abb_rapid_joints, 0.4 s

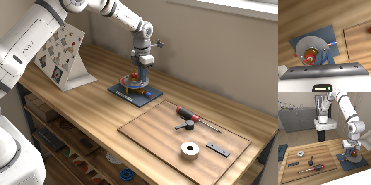R joints -3 50 75 0 54 -163, 717 36 96, 1 0 -100, -24 -97 -1, 14. Torso joints 526. Base. Camera -15 -664 639, 61 60 -52, 70 -72 -1
MoveAbsJ [-3.1,50.2,75.2,0.1,53.8,-163.0], vmax, fine, tool0;
g_MoveTo 13.6;
Set_torso [526.4];
Set_base [0.0,0.0,0.0];

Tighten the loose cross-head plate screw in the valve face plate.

MoveAbsJ [-3.1,51.3,75.5,0.1,52.4,-163.0], vmax, fine, tool0;
Set_base [0.1,0.0,0.0];
